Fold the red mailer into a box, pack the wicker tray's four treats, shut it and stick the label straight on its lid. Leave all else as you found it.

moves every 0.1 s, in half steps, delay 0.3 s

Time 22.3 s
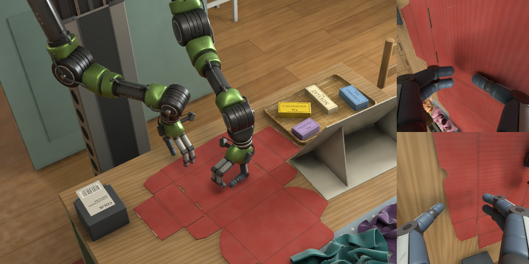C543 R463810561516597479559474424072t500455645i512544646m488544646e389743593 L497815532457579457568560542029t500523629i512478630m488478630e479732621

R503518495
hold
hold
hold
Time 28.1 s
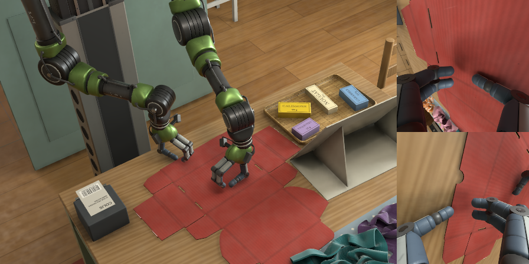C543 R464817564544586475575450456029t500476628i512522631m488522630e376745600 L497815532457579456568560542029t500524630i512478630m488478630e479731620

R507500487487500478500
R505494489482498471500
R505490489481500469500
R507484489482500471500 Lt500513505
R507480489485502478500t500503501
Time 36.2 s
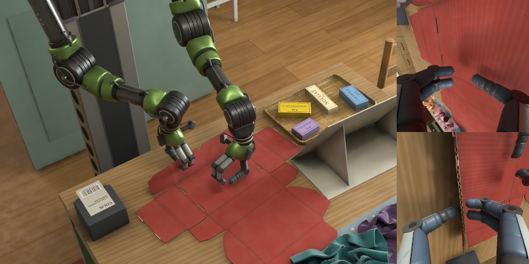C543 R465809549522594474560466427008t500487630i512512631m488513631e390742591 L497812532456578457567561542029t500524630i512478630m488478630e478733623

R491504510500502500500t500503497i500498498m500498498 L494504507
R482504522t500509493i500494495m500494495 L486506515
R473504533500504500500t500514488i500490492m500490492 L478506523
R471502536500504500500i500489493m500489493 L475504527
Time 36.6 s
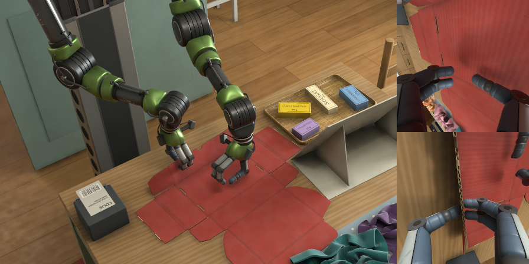C543 R465809549522594474560466427000t500492631i512508631m488508631e390742591 L497812532456578457567561542029t500524630i512478630m488478630e478733623

R471504536500504500500 L474504529500498500500
R473504533500504500500t500510493i500492496m500492496 L477506527
R482504522t500503498i500497499m500497499 L484506517
Rt500499500i500501500m500501500
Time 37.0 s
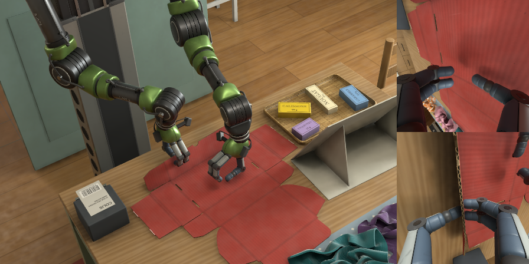C543 R461809554521594473558466426000t500493628i512508630m488507630e385744594 L494812536456578457567561542029t500524630i512478630m488478630e476736628

Rt500498500i500502500m500502500
Rt500497500i500503500m500503500 L500506498
Rt500496500i500504500m500504500
Rt500487500i500511500m500511500
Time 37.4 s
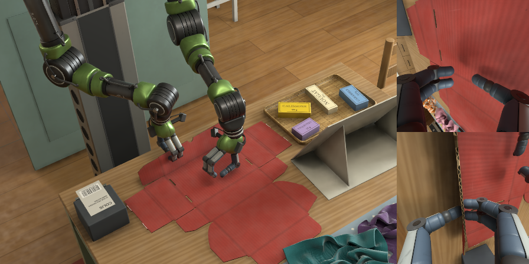C543 R457809558521594472557465426000t500492629i512508630m488508630e380744597 L491812540456578456567561543029t500524630i512478630m488478630e473738632

hold
Rt500492501
hold
R500504498t500497501i500504501m500504501
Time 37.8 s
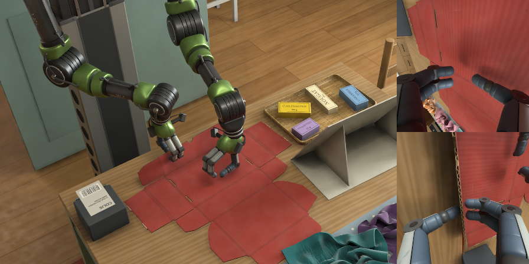C543 R457809558521594473557466425006t500488629i512512630m488511630e380744597 L491812540456578456567561543029t500524630i512478630m488478630e473738632

R492502492495494497500 L501514496
R483500486490488491500t500496500i500504501m500504501 L501522496
R474500479487484486500t500496500i500504500m500504500 L499534494
R471500476485482486500m500504500 L496536491
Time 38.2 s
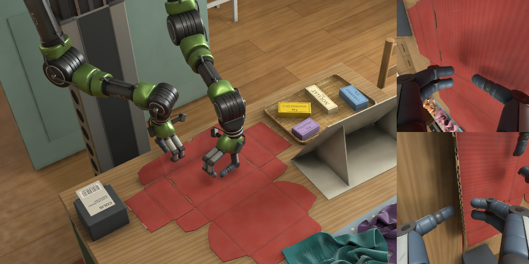C543 R457809558521594473557466425026t500478630i512521630m488521630e380744597 L491812540456578456567561543029t500524630i512478630m488478630e473738632

R469502476483482486500t500496500i500504500m500504500 L496530491
R469502474483482486500i500504500m500504500
R472498473483482486500t500496500i500504500m500504500
R473496469485482484500t500497500i500503500 Lt500505503
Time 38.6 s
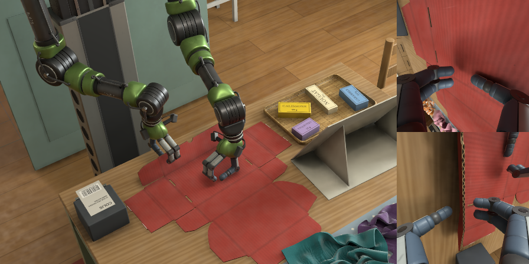C543 R453808555530590468561456434036t500473630i512526631m488526631e374745600 L490816539456578456567561543026t500521628i512478630m488478630e474738631

R473494467487482485500t500495501i500504501m500504501 L499514498t500506504
R472496471489482485500 Lt500507505
R469500474489482485500t500495504i500505504m500505504 Lt500508505
R466504477487482485500t500495506i500505506m500505506 Lt500509505
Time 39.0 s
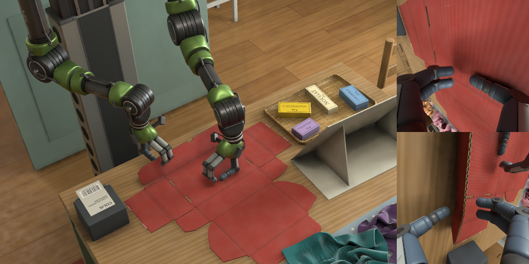C543 R448807551542583464563445445044t500469630i512530631m488530631e366745604 L490817539457579456567561543025t500519627i512478630m488478630e474737630

R462508480487482486500t500496506i500505506m500505506 Lt500510506
R463508485489482487500 Lt500511506
R474506489492488492500
R487506493495494495500 Lt500512506
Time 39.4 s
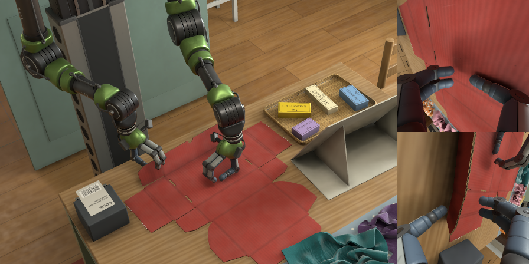C543 R443806547553577464563436456056t500463635i512536636m488536636e360745610 L490816539457579456567561543025t500520627i512478630m488478630e474737630

R499504496 Lt500512506
Lt500513506
hold
Lt500514506
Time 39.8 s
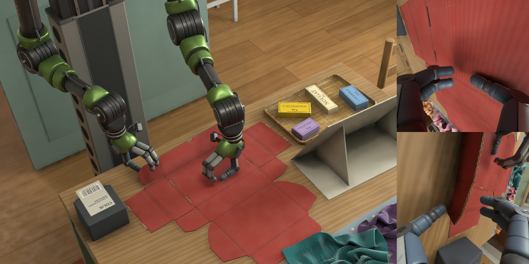C543 R439807545560572465562431463059t500461637i512538638m488538638e356744615 L490816539457579456567560543026t500521628i512478630m488478630e474737630

R510506484500494500500
R525510459502482500500 Lt500515506
R539506440502472500500
R551496436502462500500 Lt500515506
R556488448500458500500
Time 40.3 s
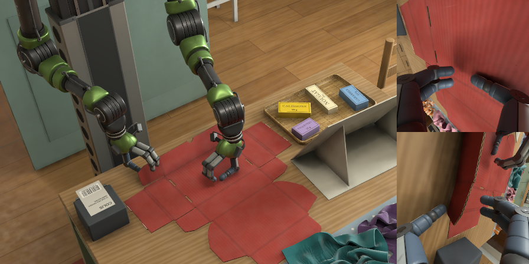C543 R439807544560572465562430465059t500461637i512538638m488538638e356744615 L490816539457579456567560543027t500521629i512478630m488478630e474737630

R558488465500454500500
R559492479500454500500 Lt500516507
R559496494500454502500
R561498505500454502500
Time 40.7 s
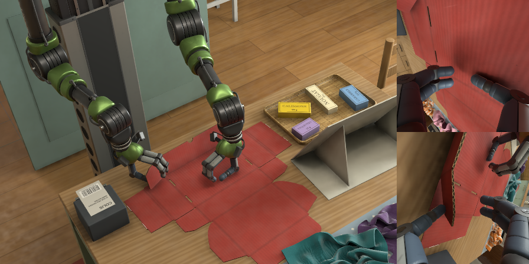C543 R448806536567572480569430479060t500461637i512538638m488538638e366745606 L490816539457579456567560543028t500522629i512478630m488478630e474737630

R561500513500454500500 L500522498t500516506
R556504522500454500500
R550506531500454500500 Lt500517506
R545506536500456500500
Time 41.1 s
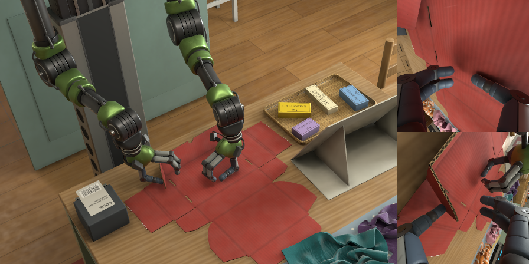C543 R457804536569572498572431498060t500461637i512538638m488538638e374745598 L490816539457579456567560543028t500522629i512478630m488478630e474737630

R540508541502456500500
R533510543502454500500
R527512550502454500500
R516516560500454500500 Lt500518506
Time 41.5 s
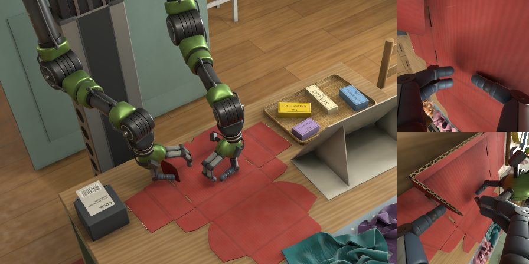C543 R465804542567572516570431518059t500461637i512538638m488538638e379744593 L490816539457579456567560543028t500522629i512478630m488478630e474737630

R505518571500454500500
R496520567500462500500
R495516546
R496512524
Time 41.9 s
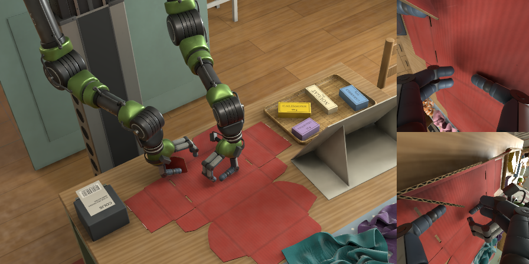C543 R469805552560572534563431536059t500461637i512538638m488538638e382744591 L490816539457579457567560543028t500522629i512478630m488478630e474737630

R500510510 Lt500518506
R499510506t500499500 Lt500519506
R501510504
R501510504
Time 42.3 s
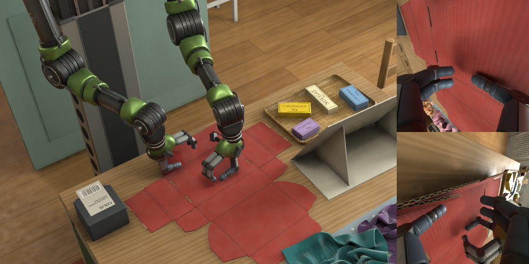C543 R467807560555572541557431544059t500462637i512538638m488538638e380744594 L490816539457579457567560543028t500523629i512478630m488478630e474737630

hold
R507502487499500498500t500502500i500498500m500498500
R517484457491500496500t500509498i500493499m500493499
R522466425483502492500t500514496i500489498m500489498
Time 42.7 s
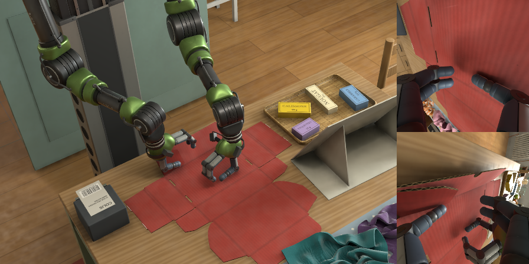C543 R467807560555572541557431545059t500462637i512538638m488538638e380744594 L490815539457579457567560543029t500523629i512478630m488478630e474737630

R518456399483502494500t500519493i500486496m500486496
R502462389487502495500t500510496i500492497m500492497
R486470381t500510490i500489489m500489489
R476486381495506503500t500504493i500493491m500493491 Lt500519506
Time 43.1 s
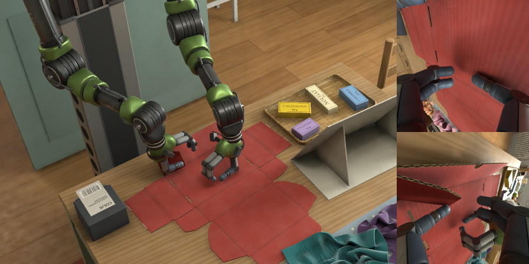C543 R469803553557573537555432549041t500472634i512530637m488530637e381744593 L490815539457579456567560543029t500523629i512478630m488478630e474737630

R478500379498516508500t500498497i500499495m500499495
R486514381497524514500t500492503i500505502m500505502
R492524381496530517500t500491505i500507504m500507504
R496534382495534519500t500496503i500502503m500502503
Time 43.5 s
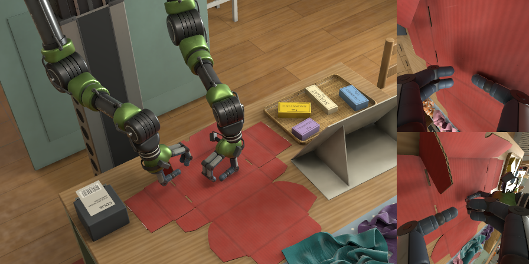C543 R467798534559574532555434551018t500484625i512518627m488518627e385742586 L490815539457579456567560543029t500523629i512478630m488478630e474737630

R498544380495536519500i500500501m500500501
R501544402496530516500
R503530439496518509500
R503516472
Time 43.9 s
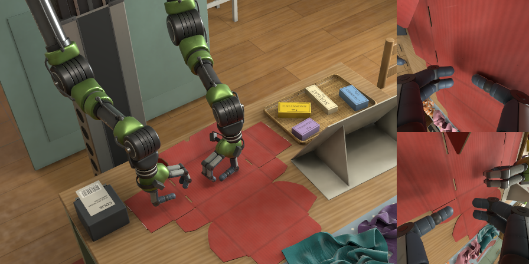C543 R465802514556580521569440541031t500475629i512524631m488524631e392738575 L490815539457579457567560543029t500523629i512478630m488478630e474737630

hold
Lt500520506
hold
R505508497
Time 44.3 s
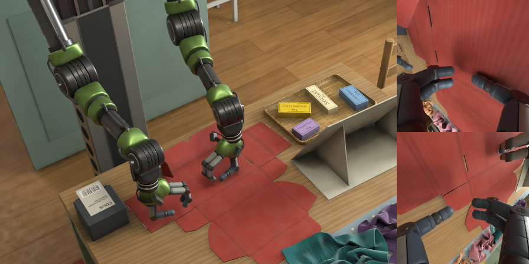C543 R464806504554583514576445534030t500476629i512523631m488523631e397733567 L490815539457579457567560544029t500523629i512478630m488478630e474737630

hold
R505510495
R507510496
hold
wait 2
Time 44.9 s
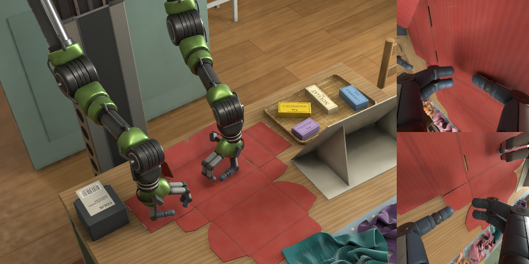C543 R464806504554583513576445535030t500476629i512523631m488523631e397734567 L490815539457579457567560543029t500523629i512478630m488478630e474737630

R506540477502512507500
R509568463505522512500t500501500
R511576464505522512500
R512562478
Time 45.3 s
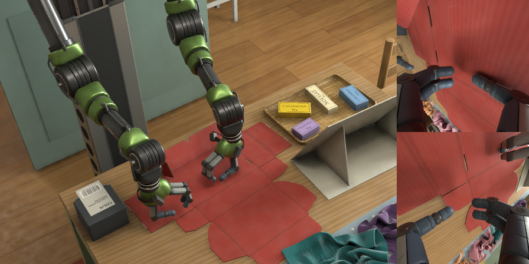C543 R465806504554583513576445535030t500476629i512523631m488523631e397733567 L490815539457579457567560543029t500523629i512478630m488478630e474737630

R514540495
R517526504 Lt500519507
R521516507t500499501
R519514507500500500500
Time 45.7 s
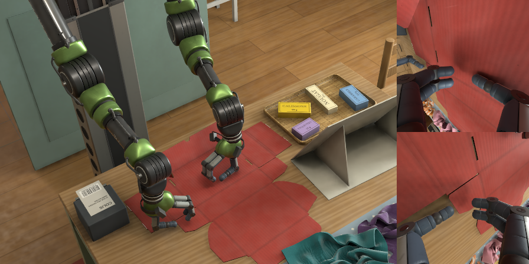C543 R465815500551585510582448525029t500477629i512523631m488523631e404726558 L490815539457579457567560543029t500524629i512478630m488478630e474737630

R517514504500500498500t500498502
R516514504501500494500
R511510505505498487500 Lt500518506
R511504505508498477500t500500502
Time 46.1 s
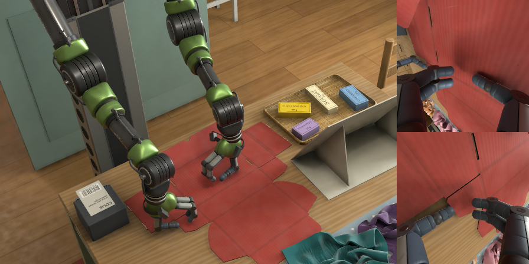C543 R467817501550586509582449525029t500477628i512523631m488523631e406725558 L490815539457579457567560543030t500524630i512478630m488478630e474737630

R509500504509498471500t500501502
R507494504510498467500
R509490504509498471500t500504501 Lt500517506
R509484504507498479500
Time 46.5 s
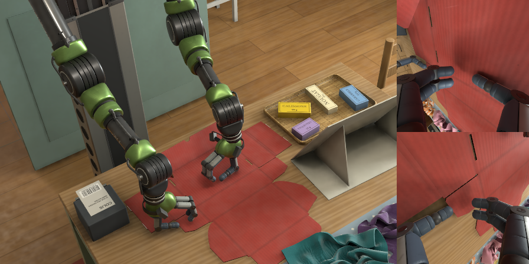C543 R467816501555583510579444525032t500474629i512523631m488523631e404727559 L490815539458579457567560543030t500524630i512478630m488478630e474737630

R513480507503492486500t500507499
R512476509498486493500t500507498
R517474514493476496500t500507498
R520472517488468497500t500507498 Lt500516506
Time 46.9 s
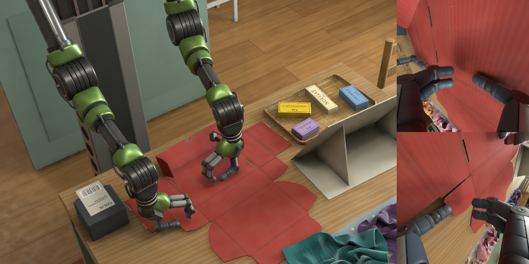C543 R467813501567573514569432523034t500472632i512523631m488523631e398730561 L490815539458580457567560544030t500524630i512478630m488478630e474737630

R524472520486464497500
R527476525486462497500t500504499
R543488535488464499500t500502500
R558500547490468500500t500500501
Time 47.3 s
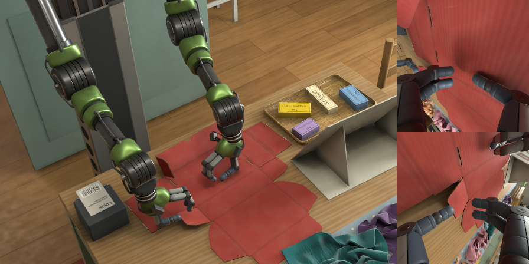C543 R468807503567572519564431533028t500477630i512523631m488523631e397732563 L490815539458580457567560543030t500524630i512478630m488478630e474737630

R574510559494478499500t500497502
R582512559496488499500t500495502
R581516555t500496501
R578530550t500497501
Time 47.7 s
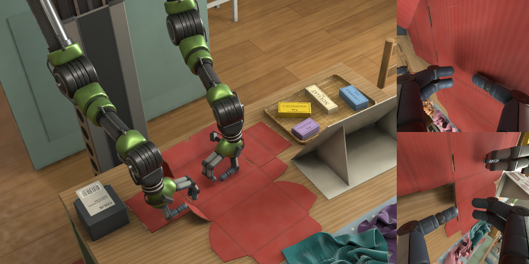C543 R473803508563573527555434551023t500483627i512523631m488523631e398733566 L490815539458579457567560543030t500524630i512478630m488478630e474737630

R566550541t500497501 Lt500516505
R552562531
R535556519
R519540507
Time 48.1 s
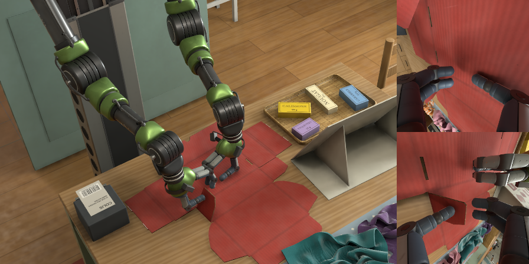C543 R485804518562573529552435555028t500478629i512523631m488523631e403732569 L490815539457579456567560543029t500523630i512478630m488478630e474737630

R510524500
R507518498
hold
R503510495
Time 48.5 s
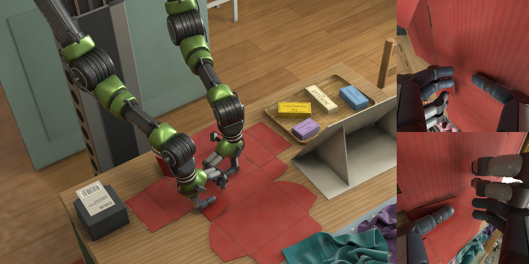C543 R492812524562573529552435555030t500476630i512523631m488523631e409729567 L490815539457579457567560543029t500523629i512478630m488478630e474737630

R488484483501500502500
R469452468501500506500
R443434453t500498501
R424438449501502506500
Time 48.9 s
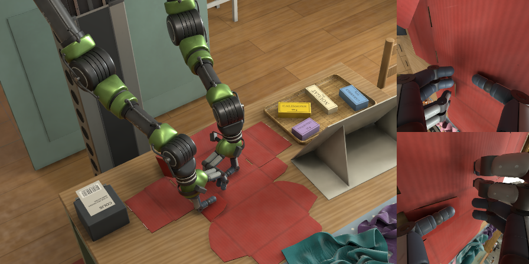C543 R493813523562573528552435555028t500478628i512523631m488523631e410728567 L490815539457579456567560543029t500524629i512478630m488478630e474737630

R406460448503504505500t500501500
R397478450502510507500
R394496452504518509500t500501499
R394506452505526514500 Lt500517506
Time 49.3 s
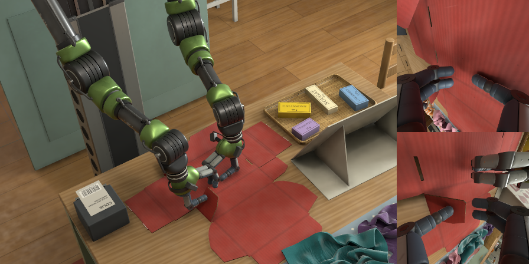C543 R485804518560575528554437555030t500475630i512523631m488523631e403732569 L490815539457579456567560543029t500523629i512478630m488478630e474737630

R395516450508530518500
R395524448508532518500
R395538450508532518500
R400546453506530518500
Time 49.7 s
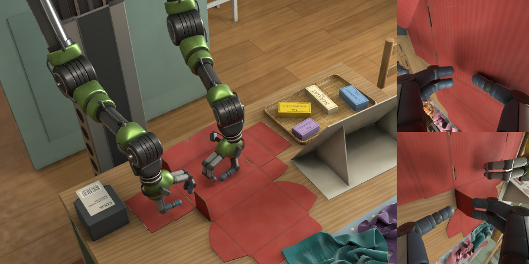C543 R466801510558578524562438549029t500477629i512523631m488523631e394736570 L490815539457579456567560543029t500523629i512478630m488478630e474737630

R430538466505522514500
R464524481
hold
Lt500516507
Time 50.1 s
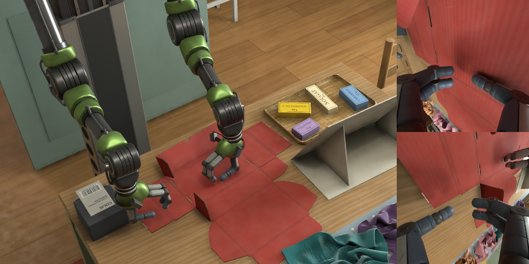C543 R448805501554582517575444534029t500476629i512523631m488523631e389737569 L490815539457579456567560543029t500523629i512478630m488478630e474737630

hold
hold
hold
R503506495
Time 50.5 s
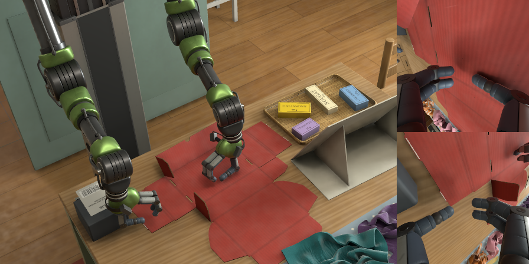C543 R443807499552584515579446529029t500476629i512523631m488523631e388736568 L490815539457579456567560543029t500523629i512478630m488478630e474737630

R503504495 Lt500517506
hold
R503504495
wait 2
R508532477511506507500
